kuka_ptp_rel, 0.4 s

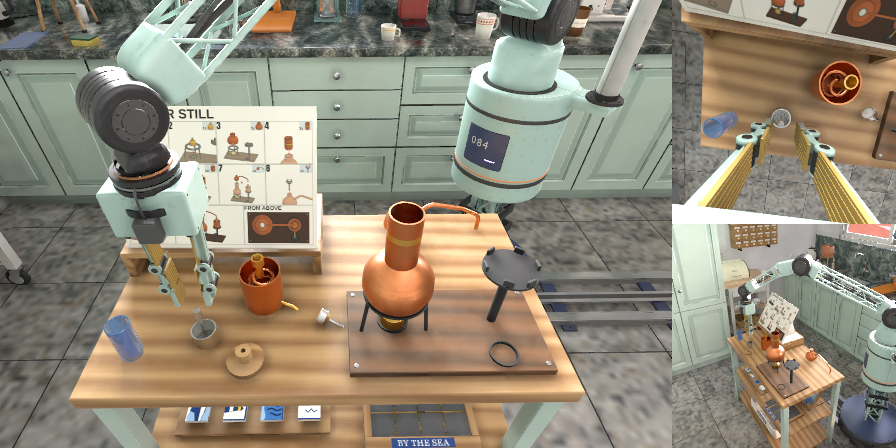R joints 3 62 60 0 58 -50, 1041 -45 148, -1 1 -100, -74 68 2, 40. Torso joints 151. Base. Camera 1178 471 702, -52 -55 -65, -73 69 0

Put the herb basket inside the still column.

PTP_REL {A1 0.09, A2 1.16, A3 -1.20, A4 -0.06, A5 0.29, A6 -0.07}
